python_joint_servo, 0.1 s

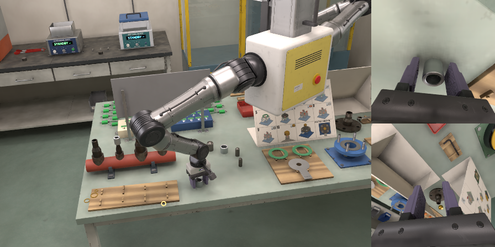R joints 8 109 -23 137 -87 66 9, 299 -420 338, 0 0 -100, 52 -85 0, 34. L joints 42 72 -115 127 22 -54 70, 162 338 20, 0 0 -100, 26 97 0, 49. Torso joints 468. Base. Camera -836 1116 1045, 70 -51 -50, -61 -79 -6
right.servo_j([0.142, 1.903, -0.405, 2.387, -1.518, 1.160, 0.161])
right.gripper.move(0.034)
left.servo_j([0.730, 1.249, -2.011, 2.219, 0.380, -0.935, 1.214])
left.gripper.move(0.049)
torso.move(0.468)
base.move(0.000, 0.000, 0.000)

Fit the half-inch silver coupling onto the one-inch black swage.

left.servo_j([0.726, 1.244, -2.010, 2.213, 0.379, -0.933, 1.217])
